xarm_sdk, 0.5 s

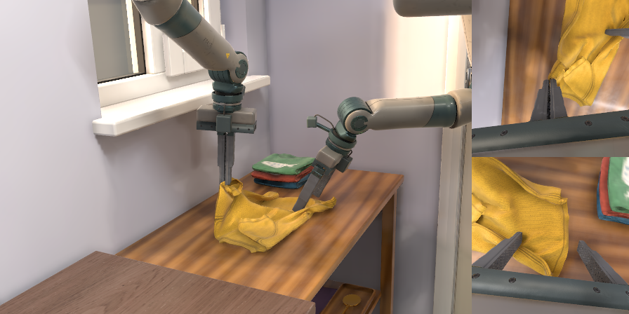R 394 -181 799, 47 -1 -88, 0 -100 2, 116. L 515 22 905, 9 0 -100, -94 -34 -9, 2. Base. Camera -99 1024 1285, 48 -83 -27, -87 -49 -5
right.set_servo_cartesian([393.6, -180.8, 799.2, 179.0, -28.3, 0.6])
right.set_gripper_position(773)
left.set_servo_cartesian([515.1, 21.7, 905.4, -174.9, -1.9, -70.1])
left.set_gripper_position(14)
base.move(0.0, 0.0, 0.0)

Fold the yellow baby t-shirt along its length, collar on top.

right.set_servo_cartesian([393.2, -182.0, 797.6, 178.4, -28.2, 0.9])
left.set_servo_cartesian([518.9, 21.2, 888.8, -174.3, -2.2, -70.1])
left.set_gripper_position(12)
base.move(0.1, 0.0, 0.0)
